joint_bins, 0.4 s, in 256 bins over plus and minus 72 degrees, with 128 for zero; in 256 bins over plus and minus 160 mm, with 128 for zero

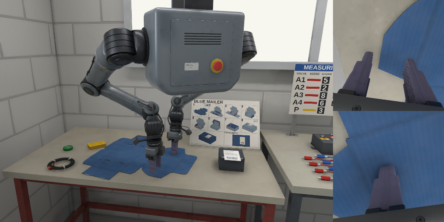R joints 63 23 -108 86 -57 -13 107, 367 -87 15, -13 12 -98, -67 72 17, 0. L joints 64 17 -128 120 -56 -48 55, 177 83 46, 7 -6 -100, 74 -67 9, 46. Torso joints 573. Base. Camera -825 394 599, 91 -33 -26, -34 -94 0

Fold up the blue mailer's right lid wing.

127 128 127 129 129 127 128 0 121 130 129 119 136 127 114 125 128 128 128 128
